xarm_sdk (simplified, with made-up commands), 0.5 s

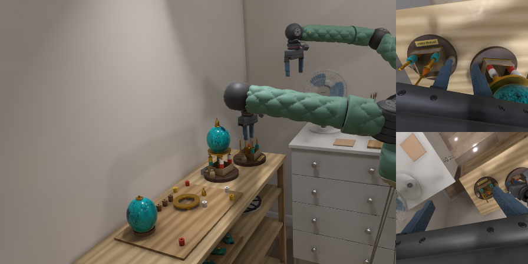R 726 -145 1329, 0 0 -100, 0 100 0, 110. L 856 101 1013, 1 0 -100, 2 100 0, 36. Base. Camera -373 1497 1644, 73 -62 -30, -67 -74 -9
right.set_servo_cartesian([726.1, -144.7, 1328.9, -180.0, -0.1, 180.0])
right.set_gripper_position(850)
left.set_servo_cartesian([855.9, 100.8, 1013.5, 179.9, 0.4, 179.1])
left.set_gripper_position(278)
base.move(0.0, 0.0, 0.0)

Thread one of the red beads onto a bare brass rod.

right.set_servo_cartesian([726.3, -143.0, 1328.8, -179.9, -0.1, 180.0])
left.set_servo_cartesian([805.6, 220.6, 1007.8, 179.8, 0.0, 179.2])
base.move(0.0, 0.1, 0.0)
